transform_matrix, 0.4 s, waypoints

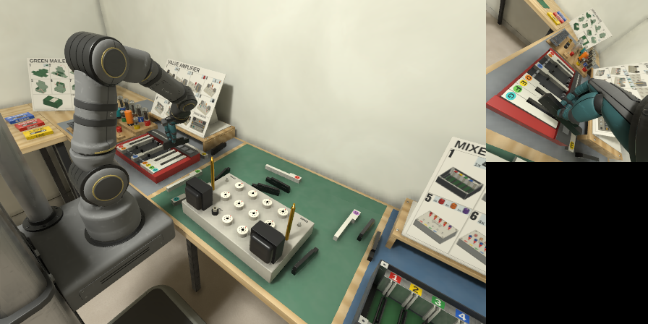R 390 181 144, -1 -2 -100, 16 99 -2, 5, tips 13 33 104, 18 50 105, 4 51 107. Base. Camera -87 -539 610, 65 51 -56, 64 -77 5
matrix: -0.986 0.164 -0.005 0.390 0.165 0.986 -0.021 0.181 0.002 -0.021 -1.000 0.144; gripper: 0.005; thumb: 0.013 0.033 0.104; index: 0.018 0.050 0.105; middle: 0.004 0.051 0.107
base: 0.000 0.000 0.000

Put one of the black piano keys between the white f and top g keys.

matrix: -1.000 0.005 -0.013 0.381 0.006 1.000 -0.008 0.208 0.013 -0.008 -1.000 0.091; gripper: 0.000; thumb: 0.014 0.055 0.094; index: 0.017 0.038 0.101; middle: 0.004 0.042 0.103
